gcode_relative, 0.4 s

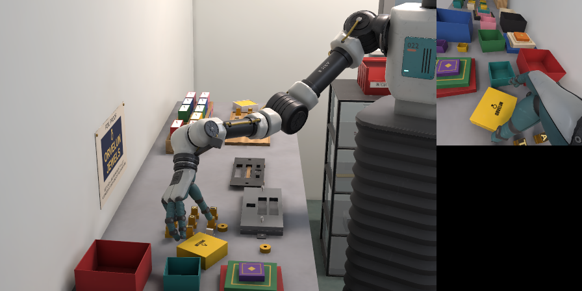R 640 -342 80, 1 42 -91, 100 -2 0, 96, tips 15 -12 123, 24 104 125, 6 107 125, -10 41 66, -21 39 59. Base. Camera 1653 411 738, -78 -53 -34, -56 83 0

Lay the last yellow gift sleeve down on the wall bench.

G91 G1 X-0.8 Y-7.4 Z-34.3 A0.1 B0.0 C-0.5 S96.0
